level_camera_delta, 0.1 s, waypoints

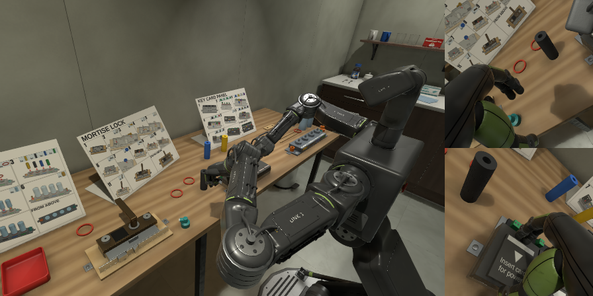R 110 640 865, 2 100 -1, -71 2 71, 72, tips 15 4 124, 23 91 126, 6 91 125, -10 43 56, -22 42 51. L 29 539 655, 1 100 0, 70 0 -71, 60, tips 15 -9 124, 23 -85 125, 6 -84 125, -10 -40 66, -21 -40 59. Base. Camera 703, 3 50 87, 100 -7 0

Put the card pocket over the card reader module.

R500500500500500500503t500497500i500501500m500501500r500498506l500499504 L500500500500499500501t500500500i500500500m500500500r500500500l500500500 B500500500
